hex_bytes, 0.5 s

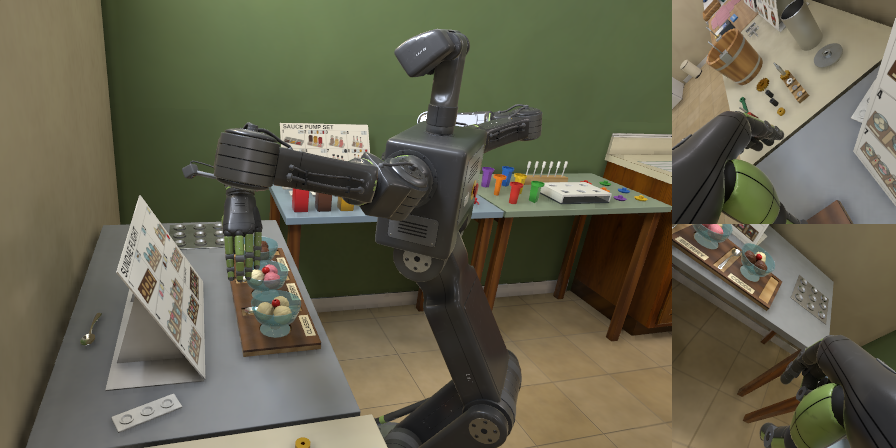R 222 487 1602, 0 100 0, -98 0 -20, 29, tips 15 16 125, 15 77 126, 6 43 74, -10 40 66, -22 39 59. L -175 485 948, 1 100 0, -20 0 98, 96, tips 16 12 123, 21 -104 125, 4 -106 125, -13 -107 122, -29 -104 102. Base. Camera 722, 3 38 93, 100 -8 0

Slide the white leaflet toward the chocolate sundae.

800800800800800800B34800800800800800800800800800800800800800800800AB288863967A8B3C327117F86928127FD938811802939801800934803806933854800800800
